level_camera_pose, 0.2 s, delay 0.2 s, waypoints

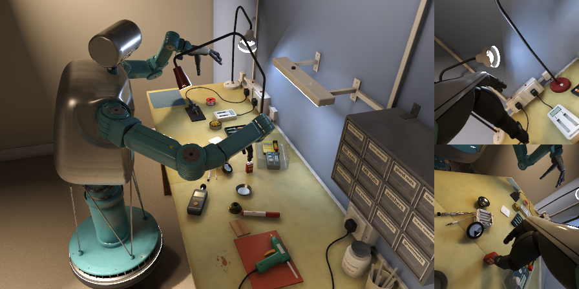R 121 820 1107, 8 100 3, -35 0 94, 20, tips 15 22 125, 15 71 126, 6 43 74. L -34 655 1589, 37 92 10, -89 39 -25, 96, tips 15 12 123, 21 -106 124, 4 -106 125. Camera 910, 0 57 82, 100 0 0
R530705527508600503465500594020t500500500i500500500m500500500 L491664647537592510411539475096t500500500i500500500m500500500

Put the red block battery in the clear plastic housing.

R532708527508600503464499593020 L491664647537592510411538475096
